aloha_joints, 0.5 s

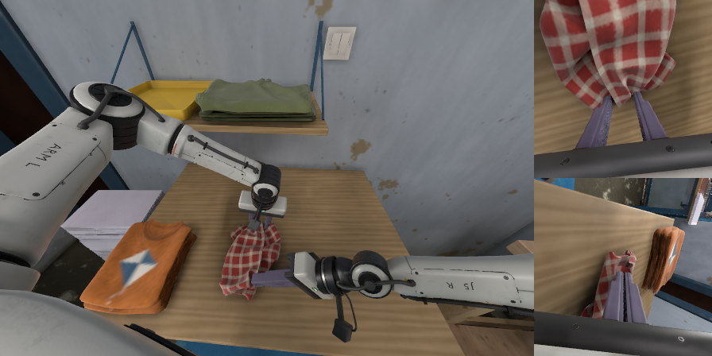R joints 86 25 -122 113 -71 7 47, 309 111 899, -12 81 -57, -14 56 82, 2. L joints 101 27 -126 101 79 -65 -89, 490 183 865, 19 19 -96, -25 96 13, 37. Torso joints 404. Base. Head 20 40. Camera 150 29 1383, 72 26 -64, 34 -94 0
[1.764, 0.469, -2.200, 1.756, 1.384, -1.135, -1.561, 0.29, 1.503, 0.441, -2.129, 1.968, -1.239, 0.129, 0.816, 0.01, 0.404, 0.000, 0.000, 0.000, 0.352, 0.700]

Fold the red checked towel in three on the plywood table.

[1.762, 0.471, -2.202, 1.760, 1.379, -1.134, -1.552, 0.17, 1.502, 0.441, -2.128, 1.968, -1.239, 0.130, 0.816, 0.00, 0.404, 0.000, 0.000, 0.000, 0.354, 0.697]
